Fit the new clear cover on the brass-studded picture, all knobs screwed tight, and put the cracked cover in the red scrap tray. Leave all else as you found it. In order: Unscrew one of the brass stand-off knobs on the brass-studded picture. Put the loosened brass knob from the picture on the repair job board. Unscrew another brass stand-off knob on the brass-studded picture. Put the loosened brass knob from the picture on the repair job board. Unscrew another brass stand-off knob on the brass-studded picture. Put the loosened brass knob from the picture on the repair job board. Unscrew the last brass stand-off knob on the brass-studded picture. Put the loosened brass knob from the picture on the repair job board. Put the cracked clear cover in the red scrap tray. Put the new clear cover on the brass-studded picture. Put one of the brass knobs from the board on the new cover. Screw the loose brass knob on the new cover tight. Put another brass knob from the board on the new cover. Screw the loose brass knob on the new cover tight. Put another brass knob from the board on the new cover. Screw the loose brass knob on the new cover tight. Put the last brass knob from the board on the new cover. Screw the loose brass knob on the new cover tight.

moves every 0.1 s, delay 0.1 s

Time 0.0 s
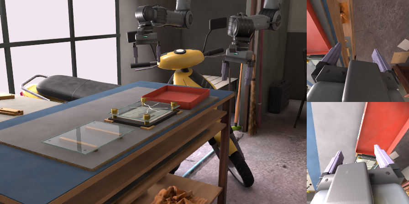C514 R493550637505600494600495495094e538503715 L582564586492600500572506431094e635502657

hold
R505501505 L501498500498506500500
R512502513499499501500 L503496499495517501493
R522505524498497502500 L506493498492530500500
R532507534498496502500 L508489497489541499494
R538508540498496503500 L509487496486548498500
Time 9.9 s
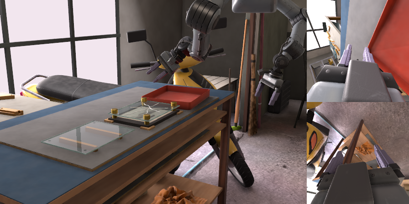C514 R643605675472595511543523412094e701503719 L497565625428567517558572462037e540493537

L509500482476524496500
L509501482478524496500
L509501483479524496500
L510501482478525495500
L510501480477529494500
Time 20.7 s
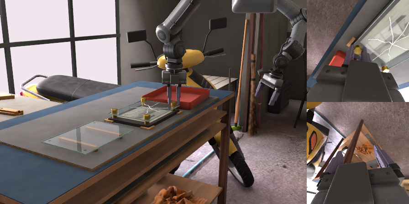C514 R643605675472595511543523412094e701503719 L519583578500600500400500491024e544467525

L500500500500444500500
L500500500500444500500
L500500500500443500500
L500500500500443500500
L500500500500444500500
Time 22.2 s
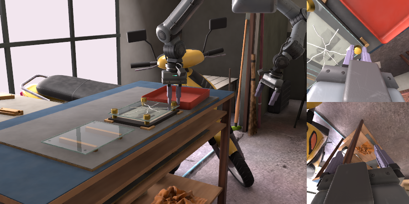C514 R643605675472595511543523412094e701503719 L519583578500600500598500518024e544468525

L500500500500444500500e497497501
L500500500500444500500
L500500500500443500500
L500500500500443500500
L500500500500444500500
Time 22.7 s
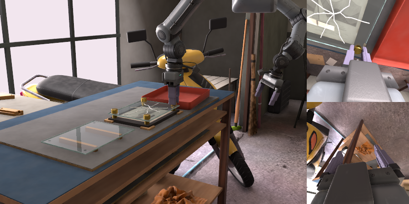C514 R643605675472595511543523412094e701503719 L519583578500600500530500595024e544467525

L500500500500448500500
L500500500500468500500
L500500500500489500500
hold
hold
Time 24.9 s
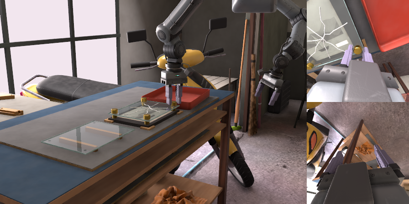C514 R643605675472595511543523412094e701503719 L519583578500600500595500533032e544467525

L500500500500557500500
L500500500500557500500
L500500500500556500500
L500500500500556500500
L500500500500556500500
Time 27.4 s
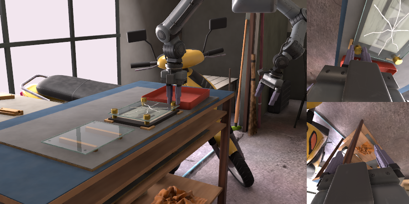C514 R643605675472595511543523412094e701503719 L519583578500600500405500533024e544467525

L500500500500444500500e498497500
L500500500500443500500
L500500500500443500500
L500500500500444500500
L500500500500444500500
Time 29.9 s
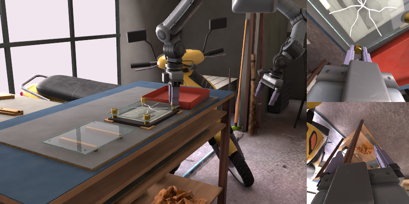C514 R643605675472595511543523412094e701503719 L519583578500600500469500595024e545468525

hold
hold
hold
L501501500
L501503500500500500510
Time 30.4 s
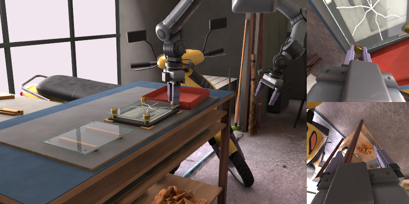C514 R643605675472595511543523412094e701503719 L519582578500600500460500591024e545467525

L500502500500500500508
hold
hold
L500500500500504500500
L500500500500521500500
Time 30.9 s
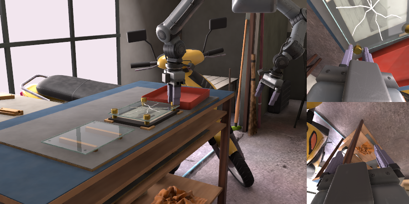C514 R643605675472595511543523412094e701503719 L519583578500600500460500592032e545468525

L500500500500540500500
L500500500500548500500
L500500500500550500500
L500500500500550500500
L500500500500550500500
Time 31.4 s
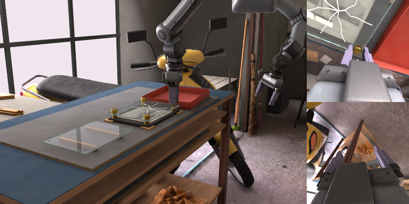C514 R643605675472595511543523412094e701503719 L519583578500600500538500593032e545467525

L500500500500550500500
L500500500500550500500
L500500500500550500500
L500500500500546500468
L500500500500528500500
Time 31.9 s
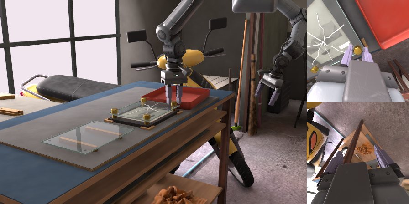C514 R643605675472595511543523412094e701503719 L519583578500600500597500523032e545467525

L500500500500510500500
hold
hold
hold
L500500500500496500500
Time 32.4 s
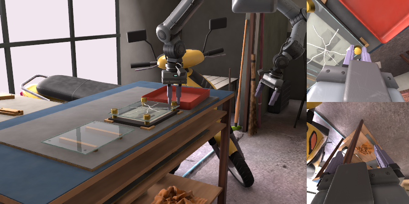C514 R643605675472595511543523412094e701503719 L519583578500600500600500507024e545467525

L500500500500479500500
L500500500500460500500
L500500500500451500500
L500500500500450500500
L500500500500450500500
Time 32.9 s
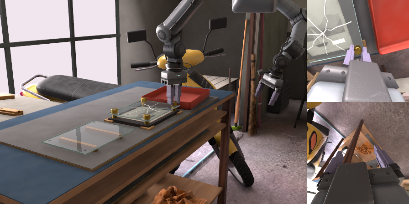C514 R643605675472595511543523412094e701503719 L519583578500600500578500563023e545467525

L500500500500450500500
L500500500500450500500
L500500500500450500500
L500500500500450500500
L500499500500454500500
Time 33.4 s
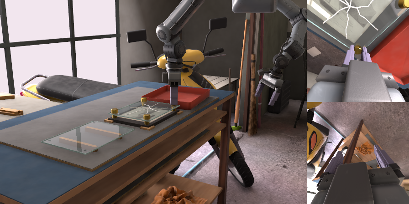C514 R643605675472595511543523412094e701503719 L519583578500600500484500599023e545468525

L500497500500472500500
L500496500500490500500
L500497500
hold
hold
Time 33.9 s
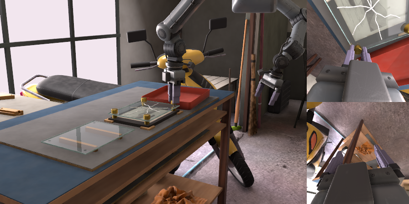C514 R643605675472595511543523412094e701503719 L519582578500600500459500591023e545467525

L500496500
L499492500500502500500
L493489501500510500500
L485489503500521499500
L469494506500534499500
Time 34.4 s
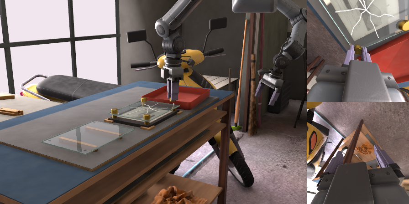C514 R643605675472595511543523412094e701503719 L517578579500600500470500595023e545466524

L454498509500544500500e483521513
L447500510500549500500e478523518
L444500510500550501500
L445500511500551501500
L445500511499552500500
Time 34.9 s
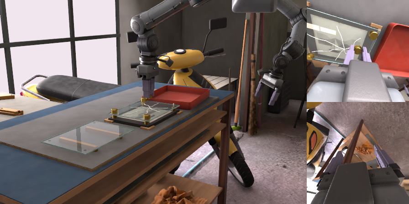C514 R643605675472595511543523412094e701503719 L491577584500600501553499585023e536476532

L444500510499552500500
L448503510500551501500
L463517507500550501500
L480531503500547501500
L493532501500536501500
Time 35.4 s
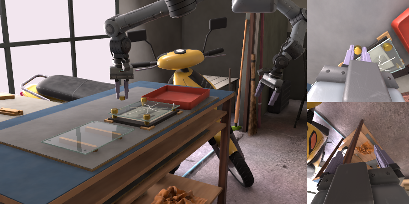C514 R643605675472595511543523413094e701503719 L465584590501600501600499496023e521487552

L499525499499524501500
L500515499500513501500
L500507500500504500515
hold
hold
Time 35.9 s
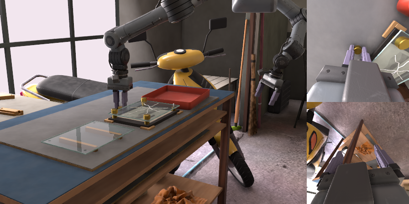C514 R643605675472595511543523412094e701503719 L465592590500600500596500473023e520489555

hold
hold
hold
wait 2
L500490499500511500500
L501478499500524500500
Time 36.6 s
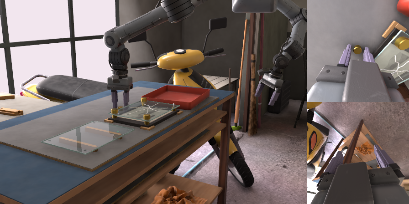C514 R643605675472595511543523412094e701503719 L465591590500600500596500471038e520489555

L503469494500537500500e501477484
L507467487500547500500
L515479472500552500500
L522494459500555500500
L526500452500555499500
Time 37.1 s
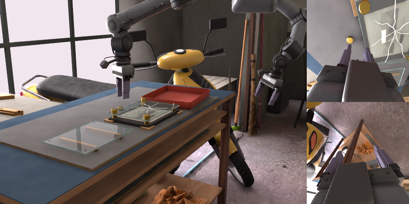C514 R643605675472595511543523412094e701503719 L469578580499600500544500410038e523478545

L526500452500555499500
L525500453501555500500
L526501453501555500500
L526500452500555500500
L525500453500555500500
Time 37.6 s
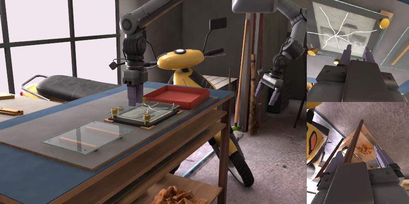C514 R643605675473595511543523412094e701503719 L483578554500600500443500418038e537468529

L524503456500554500500
L520507464500550500500
L512513479500539500500
L503516493500526500500
L500511500500513500500
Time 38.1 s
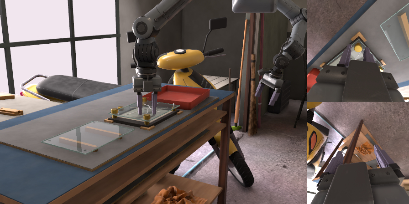C514 R643605674473595511543523412094e701503719 L493582535500600500400500491038e546461523

L500504500500504500500
hold
hold
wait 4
L500500501
hold
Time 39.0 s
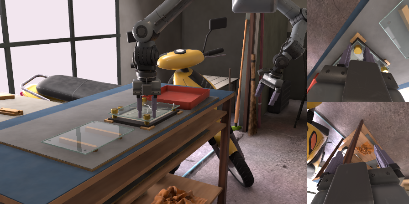C514 R643605675472595511543523412094e701503719 L493584535500600500400500499038e545462524

hold
hold
L500499500500500500462
hold
hold
hold
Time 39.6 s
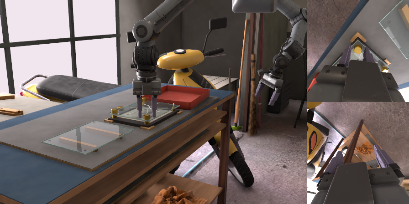C514 R643605675472595511543523412094e701503719 L493584535500600500400500499036e545462524

hold
hold
L500500499500487500500
L500500499500465500500
L500500499500449500500
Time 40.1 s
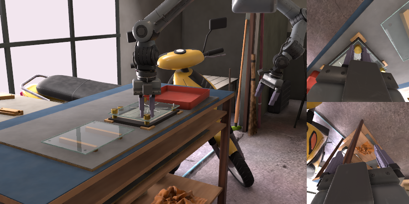C514 R643605675472595511543523412094e701503719 L493584535500600500401500483024e545462524

L500500499500445500500
L501500499500445500500
L501500500500444500500
L501500500500444499500
L501500500500444499500
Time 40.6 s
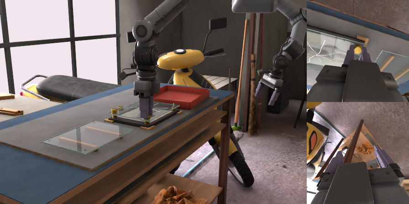C514 R643605675472595511543523412094e701503719 L492584535500600500466500406024e546462524

L502500501500444500500
L502500501500444500500
L501500502500444499500
L501500502500444499500
L501500502500445500500
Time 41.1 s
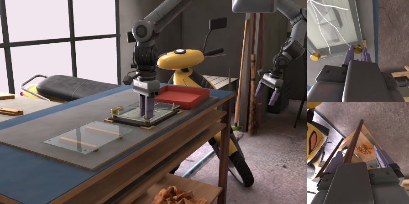C514 R643605674472595511543523412094e701503719 L493584534500600500567500425024e546462524

L501500503500445500500
L500500503501444500500
L500500503501444500500
L499500503501444500500
L499500503501444500500
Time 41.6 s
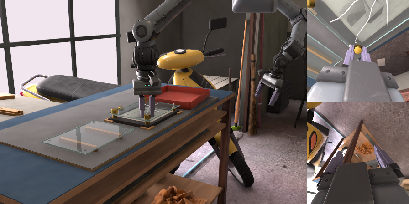C514 R643605674472595511543523412094e701503719 L493583534500600499597500522024e546462524

L499500503501444501500
L498500503501444501500
L498500503500445501500
L497500502500444501500
L497500502500444501500
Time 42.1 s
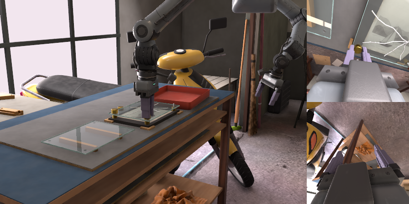C514 R643605674473595511543523412094e701503719 L494583535500600500527500596024e546462524

L497500501500445501500
L497500501500444501500
L497500501500444501500
L497500500500457500510
L497500500500480500508
